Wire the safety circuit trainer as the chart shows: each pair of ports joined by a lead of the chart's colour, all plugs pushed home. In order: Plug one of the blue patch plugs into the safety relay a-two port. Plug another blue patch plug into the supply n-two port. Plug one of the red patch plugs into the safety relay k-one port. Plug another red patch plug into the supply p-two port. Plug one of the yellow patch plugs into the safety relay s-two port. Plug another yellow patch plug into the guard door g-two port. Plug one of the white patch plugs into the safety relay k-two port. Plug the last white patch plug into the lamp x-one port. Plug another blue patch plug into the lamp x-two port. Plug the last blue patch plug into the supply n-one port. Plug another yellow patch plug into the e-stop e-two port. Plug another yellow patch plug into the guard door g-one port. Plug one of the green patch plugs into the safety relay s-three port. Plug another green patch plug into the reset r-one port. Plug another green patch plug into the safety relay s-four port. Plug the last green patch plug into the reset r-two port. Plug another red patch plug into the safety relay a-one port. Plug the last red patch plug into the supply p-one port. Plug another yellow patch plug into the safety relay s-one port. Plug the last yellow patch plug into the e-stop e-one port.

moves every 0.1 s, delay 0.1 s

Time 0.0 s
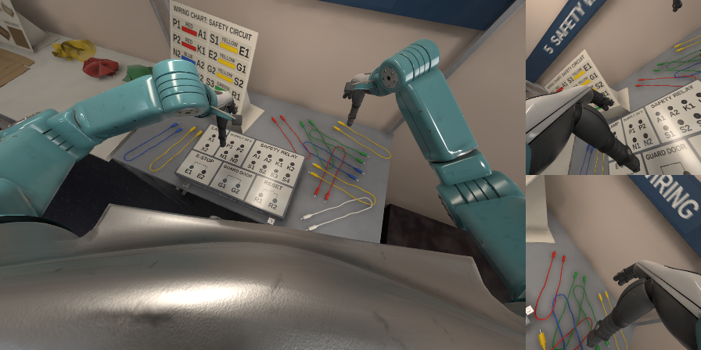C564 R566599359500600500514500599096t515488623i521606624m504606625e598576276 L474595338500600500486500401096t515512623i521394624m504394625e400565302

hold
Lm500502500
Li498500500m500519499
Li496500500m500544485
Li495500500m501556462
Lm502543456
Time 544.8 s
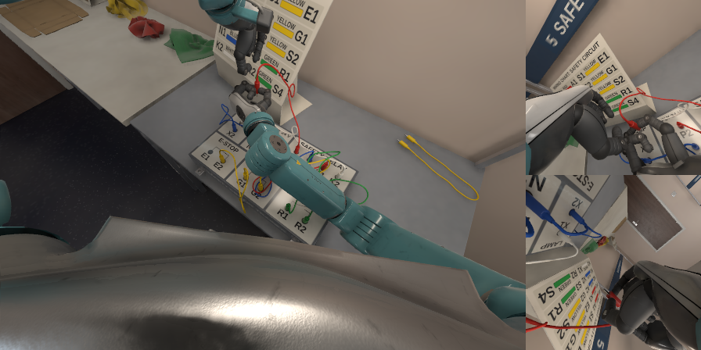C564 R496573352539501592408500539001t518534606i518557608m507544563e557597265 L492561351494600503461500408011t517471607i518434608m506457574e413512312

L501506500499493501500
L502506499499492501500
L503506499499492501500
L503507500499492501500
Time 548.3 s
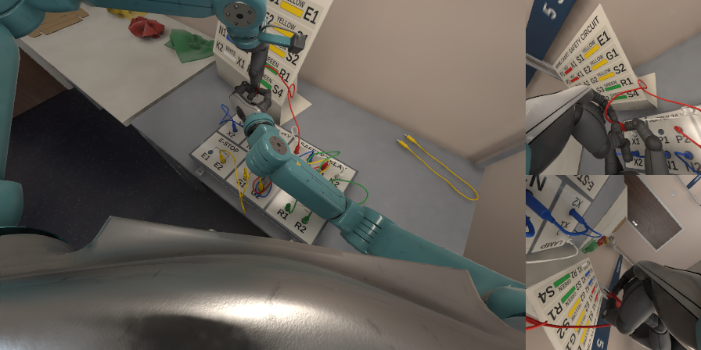C564 R496574352539500592408499539001t518534606i518557608m507544563e557598265 L495570351491600498485496401000t518464606i521447609m506456567e423514316

Rt500502499i500498499
Rt500499500i500501500
Rt500498500i500501500 Lm500499498
Rt500497501i500502500
Rt500497501i500502500
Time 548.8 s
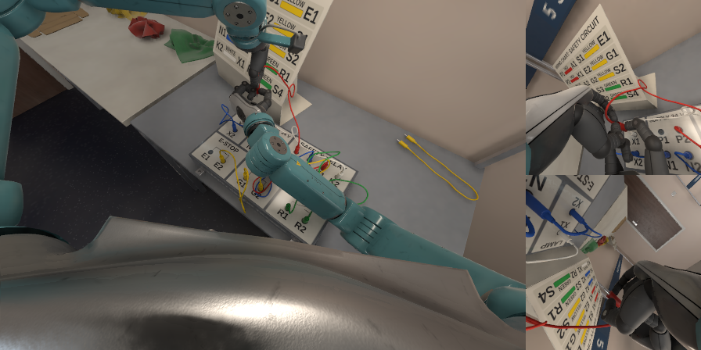C564 R496574352539500592408499539003t518533606i518558608m507544563e557598265 L495570351491600498485496401000t518464606i521447609m506456564e423514316

Rt499495500i499506500m500500502
Rm500499506
Rt499497500m500498507
Rt500501501m500499507
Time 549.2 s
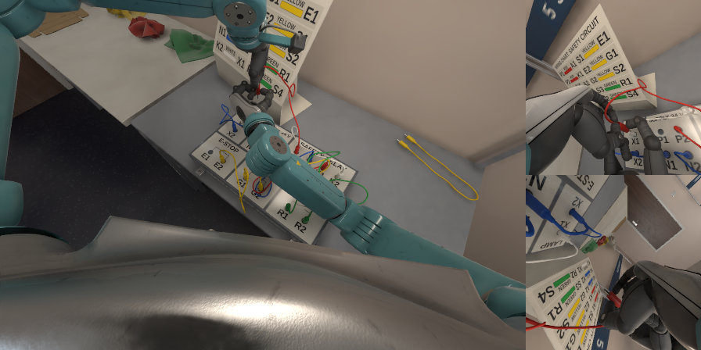C564 R496574352539500592408499539009t518529606i518562608m507544564e557597265 L495570351491600497485496401000t518464606i521447609m506455563e423514316

R499501499m500500506
R497500495t500502500
R496499488
R497496479498502500500e497504495
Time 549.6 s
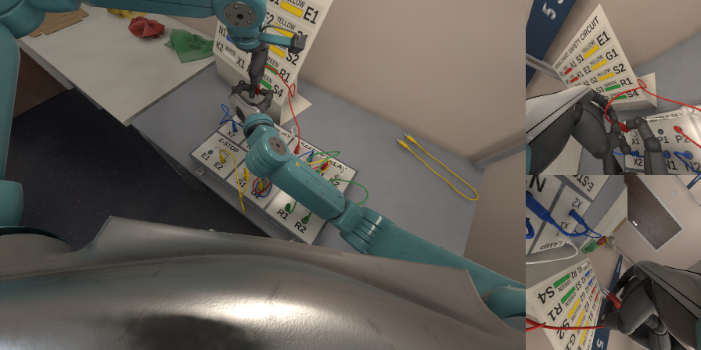C564 R496574352539500592408499539010t518529607i517565608m507543573e556598265 L495570351491600497485496401000t518464606i521447609m506455563e423514316

R501495472496505501500e497502499
R511497473494510503500e498501499
R523500478492514505500e499500499
R530504483490516506500e498502496
